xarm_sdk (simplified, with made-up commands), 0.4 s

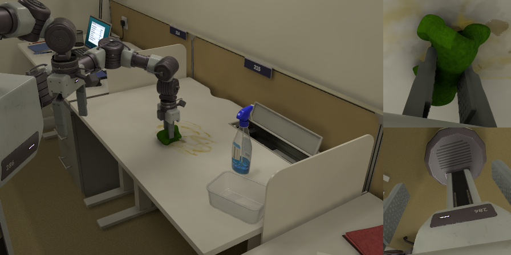R 309 -3 357, 0 0 -100, 0 -100 0, 104. L 404 567 14, 0 1 -100, 71 -71 -1, 23. Camera 820 -871 842, -19 86 -46, 98 22 1
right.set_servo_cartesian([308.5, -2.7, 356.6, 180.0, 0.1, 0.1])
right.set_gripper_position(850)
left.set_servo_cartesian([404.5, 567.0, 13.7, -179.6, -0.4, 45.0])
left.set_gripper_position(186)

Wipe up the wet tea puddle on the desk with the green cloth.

right.set_servo_cartesian([308.9, -2.8, 356.5, 180.0, 0.0, 0.1])
left.set_servo_cartesian([453.9, 553.3, 10.9, -179.8, 0.0, 44.8])
left.set_gripper_position(114)
